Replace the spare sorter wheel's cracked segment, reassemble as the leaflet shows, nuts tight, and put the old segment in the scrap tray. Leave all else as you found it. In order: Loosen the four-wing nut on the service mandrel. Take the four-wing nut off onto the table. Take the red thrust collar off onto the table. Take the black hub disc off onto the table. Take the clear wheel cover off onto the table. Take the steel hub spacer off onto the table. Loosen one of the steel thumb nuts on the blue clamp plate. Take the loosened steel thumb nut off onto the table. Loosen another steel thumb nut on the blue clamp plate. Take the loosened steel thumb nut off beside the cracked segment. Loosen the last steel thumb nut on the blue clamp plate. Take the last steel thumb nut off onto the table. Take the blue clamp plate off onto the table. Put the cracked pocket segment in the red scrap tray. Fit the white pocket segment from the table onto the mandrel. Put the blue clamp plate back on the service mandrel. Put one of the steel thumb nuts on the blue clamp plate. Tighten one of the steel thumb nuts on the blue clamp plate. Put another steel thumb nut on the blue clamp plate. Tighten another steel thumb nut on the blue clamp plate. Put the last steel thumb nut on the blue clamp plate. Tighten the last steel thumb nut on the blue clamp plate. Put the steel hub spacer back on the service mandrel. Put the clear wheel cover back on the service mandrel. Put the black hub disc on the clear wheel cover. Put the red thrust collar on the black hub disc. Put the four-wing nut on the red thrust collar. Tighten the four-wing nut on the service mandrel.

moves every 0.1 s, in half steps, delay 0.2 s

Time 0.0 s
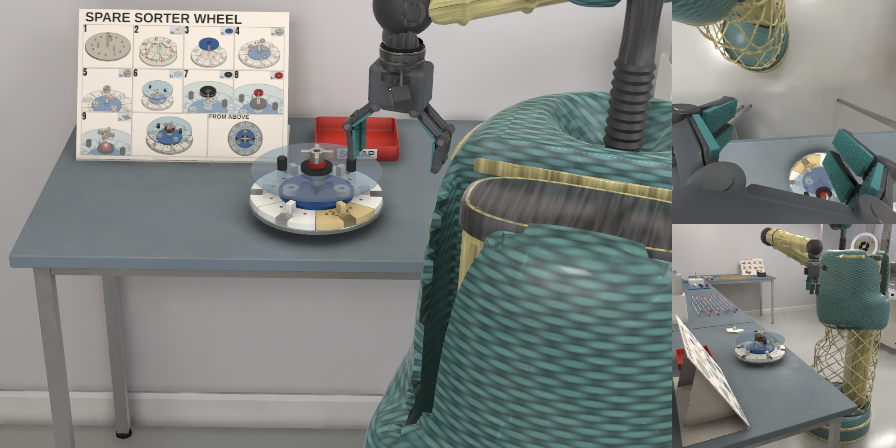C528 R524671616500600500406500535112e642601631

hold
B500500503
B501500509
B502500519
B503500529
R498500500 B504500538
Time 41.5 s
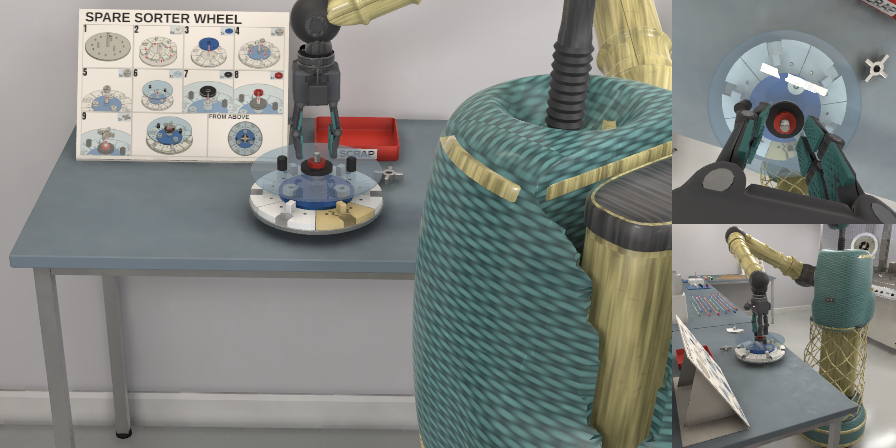C528 R492705702500600500600500509047e603603697

hold
hold
hold
R500508498
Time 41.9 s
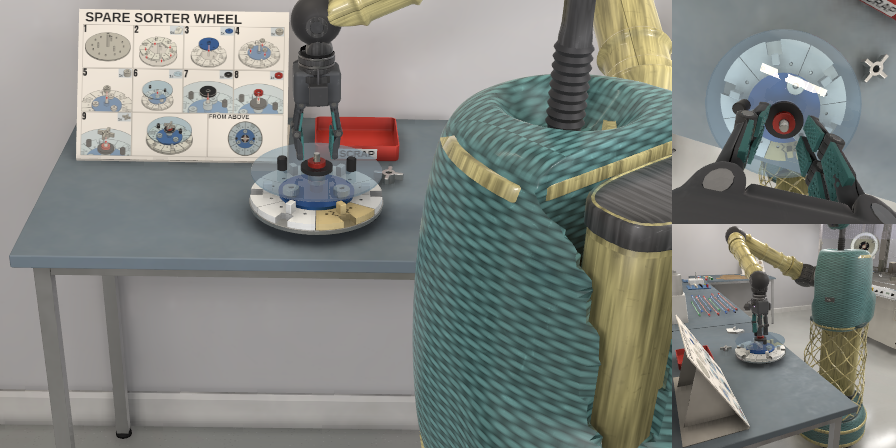C528 R493705702500600500600500509047e603603697

R502518498
R502524500e499518508
R502522500e499516508
R500514498
hold
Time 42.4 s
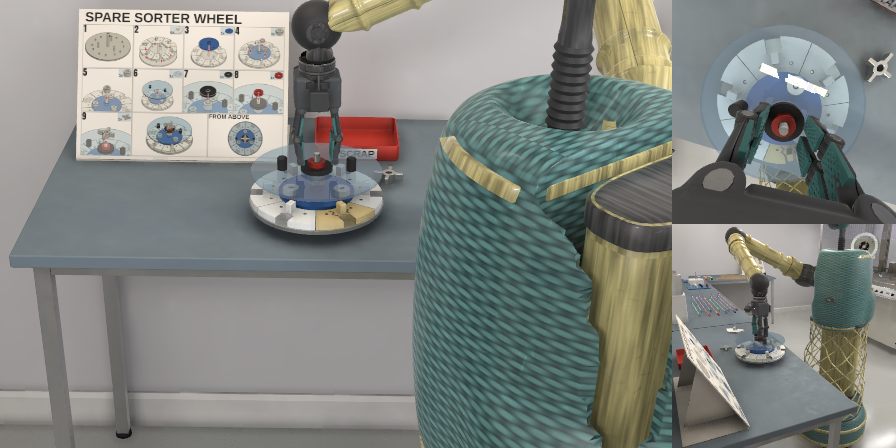C528 R493708702500600500600500509047e603605698

hold
R500498500500500500460
R500500502500500500460
R500500500500500500460
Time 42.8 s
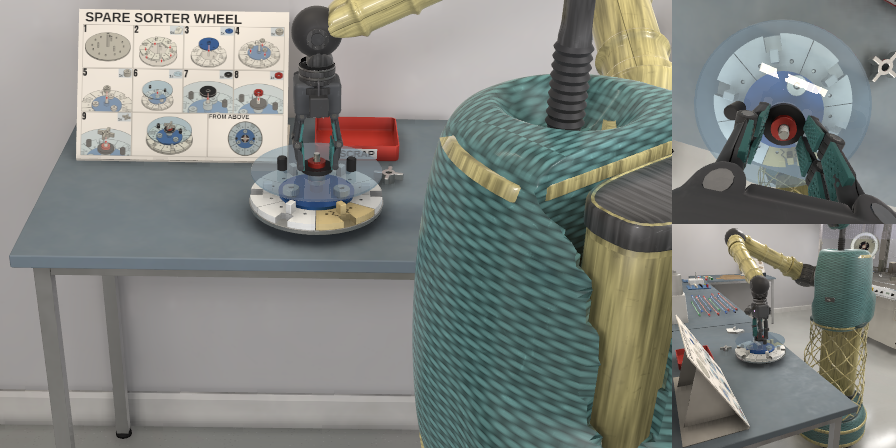C528 R493710702500600500600500509047e603605698

R500500498500500500471
hold
hold
R500484500
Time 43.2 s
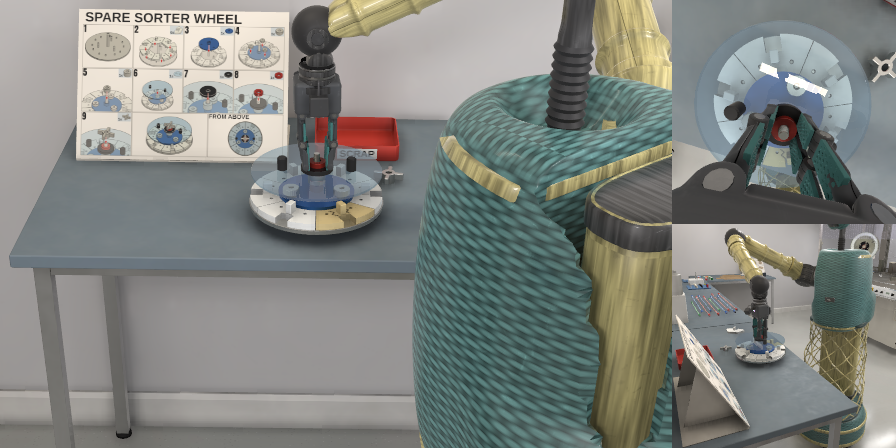C528 R493710702500600500600500509028e603605698

R500464500500502500500
R496444496500508500500
R487436487500512500500
R458452470500514500500e469476485
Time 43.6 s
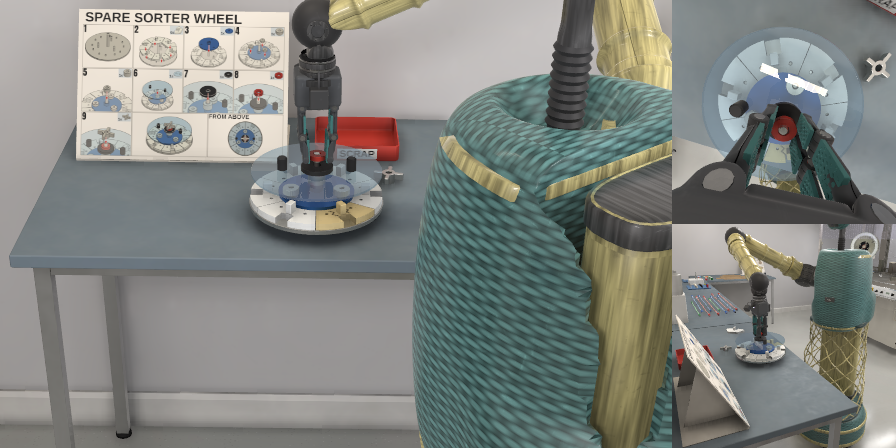C528 R493705702500600500600500507028e604604697

R434478452500516500500e437482487
R419498439500516498500e415484483
R411500434500516500500e407484478
R413500433500516502500e410488476
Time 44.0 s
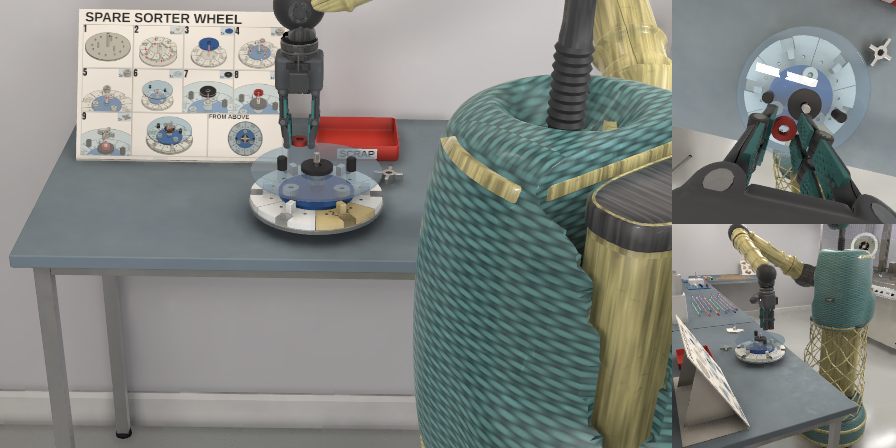C528 R483697695500600500600500496028e598598694

R413502433500518502500e410490474
R417522437500520500500e408500476
R424544444500522500500e409510478
R447572459500520502500e427524488
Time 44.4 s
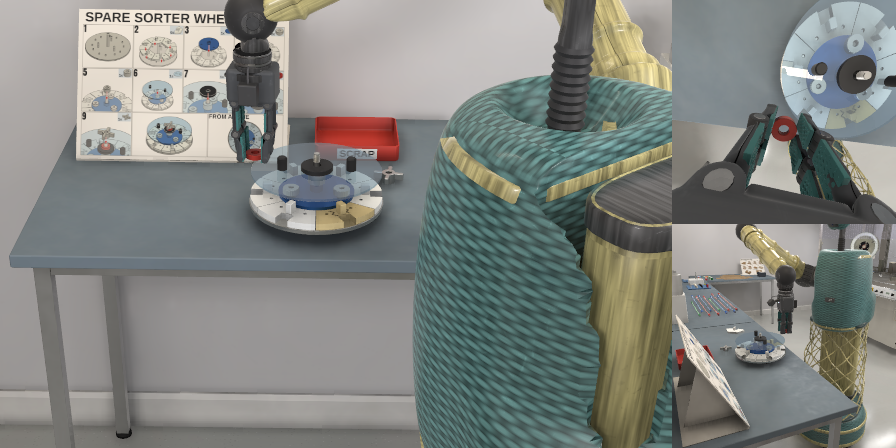C528 R464698681500600500599499483028e577595689

R468592475502520502500e442534495
R489606489500518502500
R498606498500516502500
R502590500500514502500
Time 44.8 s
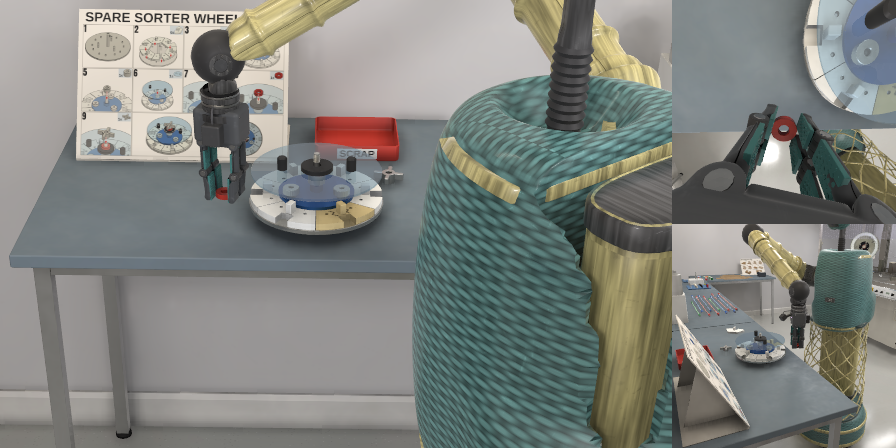C528 R454714673501600500595499468028e560600685

R502568500502510502500e479530506
R504544500
R502528500
R500512500
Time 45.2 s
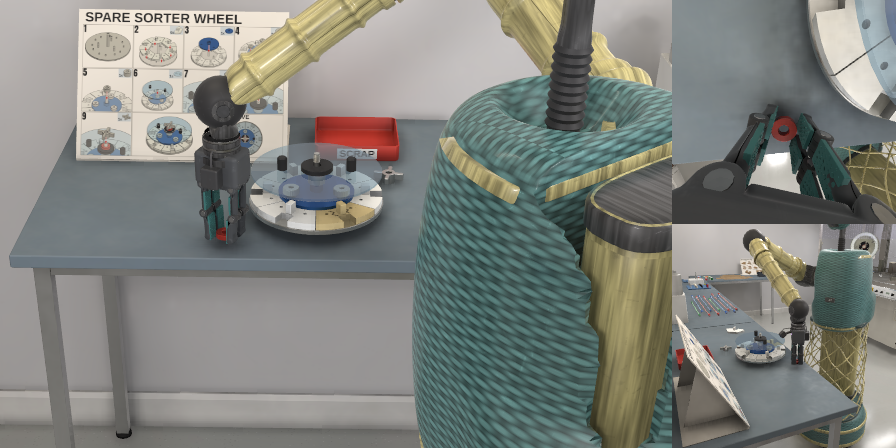C528 R454732673500600500592500460028e553608687

hold
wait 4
R502500500
hold
hold
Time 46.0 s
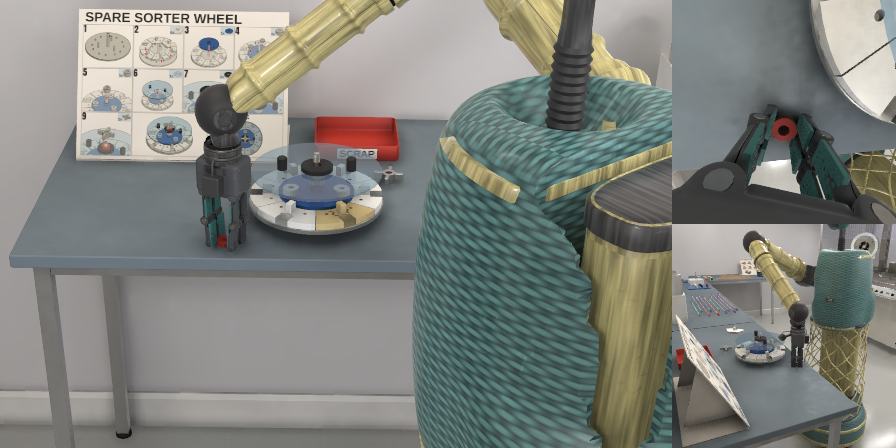C528 R454734673500600500592500460028e552609687

hold
R500500500500500500519
hold
hold
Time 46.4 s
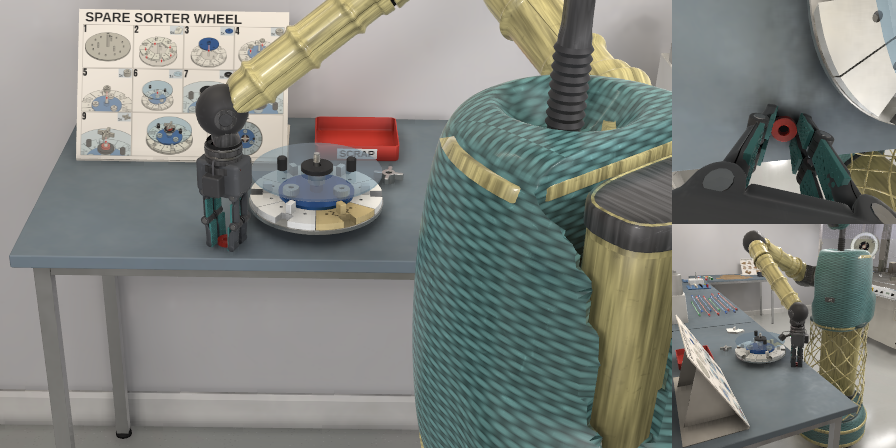C528 R454734673500600500592500460028e552609687

hold
hold
hold
R500484498500502500500
R500462498500504500500
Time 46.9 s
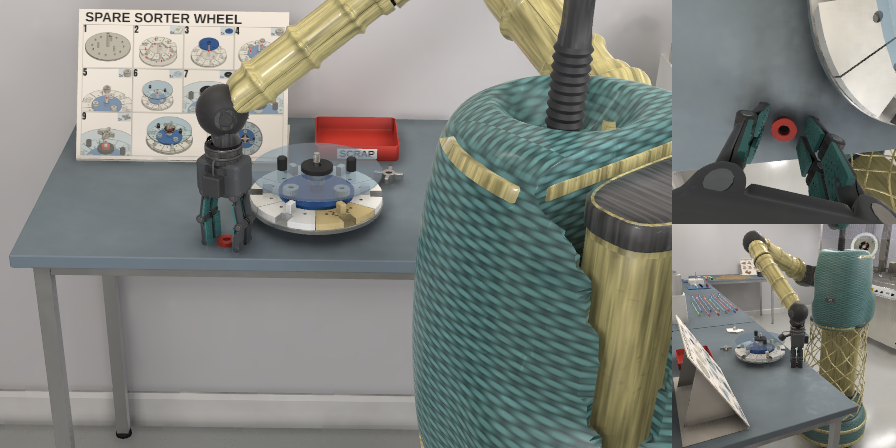C528 R454734673500600500592500460047e552609687

R500430500500508500500e521466492
R500406500500514500500e529454488
R502392504500520500500e533446485
R509392509500522498525e539444485
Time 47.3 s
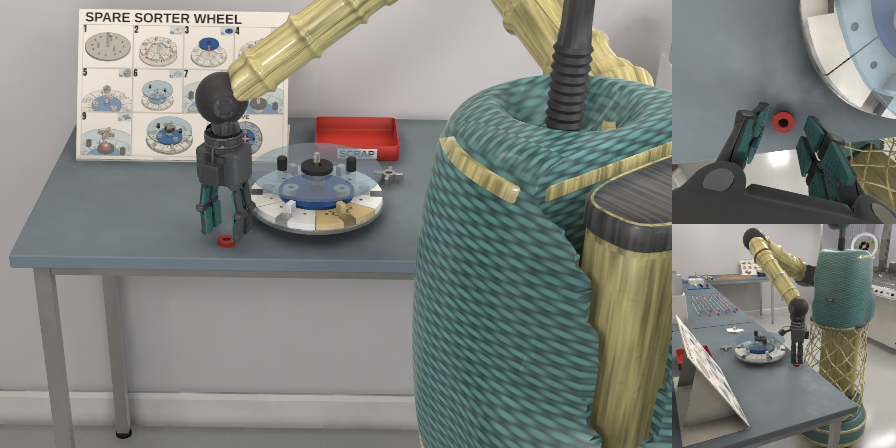C528 R455727673500600500590500457047e555605686

R530406523500522498500
R553422541500524500500
R574452556498524500500
R585478563498520500500e587488517
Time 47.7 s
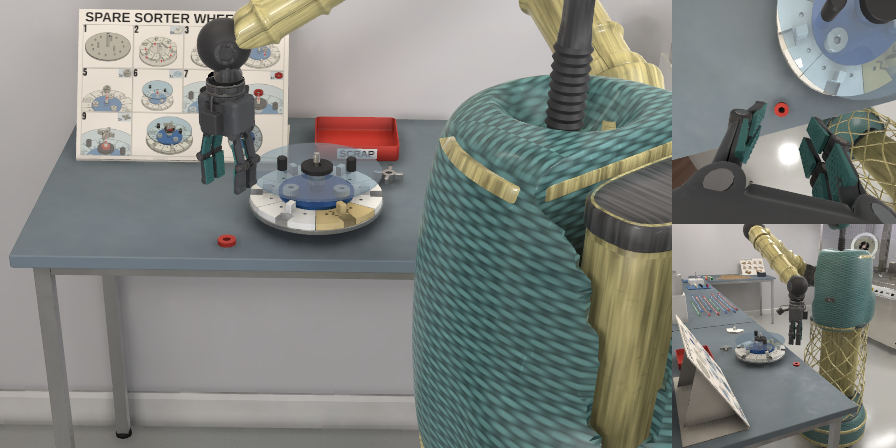C528 R457704675500600501583500444066e564593683

R589494568500518498500e587496519
R587498565500518498500e581498517
R585498565500518498500e581500515
R581502561500518498500
